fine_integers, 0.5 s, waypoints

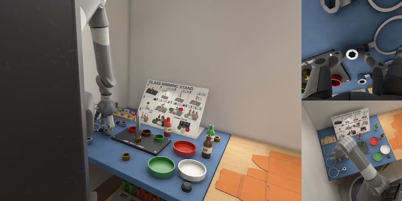R 494 -162 31, 0 0 -100, 94 35 0, 32, tips 0 -29 176, 30 125 157, 0 27 178, -30 124 157. Base. Camera -484 -128 499, 92 -26 -29, -26 -96 5
49374,-16203,3134,17839,25831,53,3228,0,-2870,17601,3034,12476,15674,0,2688,17796,-3034,12449,15706,0,0,0

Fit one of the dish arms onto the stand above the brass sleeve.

49349,-16213,3233,17827,25859,-42,1027,0,-199,16574,3034,11764,16290,0,-1083,16078,-3034,11705,16341,56,0,2
